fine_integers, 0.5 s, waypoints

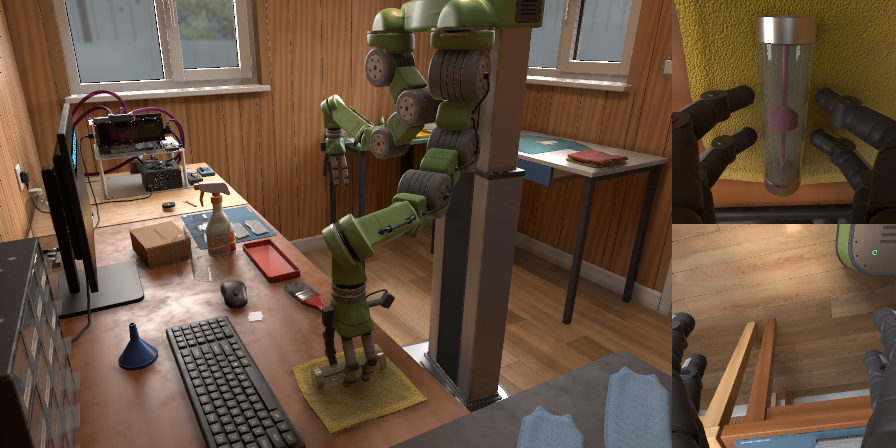R 173 -473 114, 0 0 -100, 0 100 0, 126, tips 18 -74 147, 18 74 147, -18 74 147, -18 -74 147. L 449 494 26, 0 0 -100, -11 99 0, 43, tips 18 30 146, 18 -30 146, -18 -30 146, -18 30 146. Base. Camera 688 1209 597, -27 -89 -35, -95 30 -2
17283,-47301,11444,5,-31402,6,12610,1840,-7383,14668,1842,7364,14674,-1842,7364,14674,-1842,-7365,14673,44915,49443,2641,-1773,31324,33,4346,1842,2989,14570,1842,-2958,14631,-1842,-2954,14631,-1842,2991,14636,0,0,0

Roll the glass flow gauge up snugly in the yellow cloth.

17291,-47302,11444,2,-31406,-4,12610,1840,-7381,14669,1842,7362,14675,-1842,7362,14675,-1842,-7362,14675,44730,50198,5645,-1776,31329,27,3795,1842,2466,14659,1842,-2430,14628,-1842,-2426,14629,-1842,2439,14633,4,-9,1
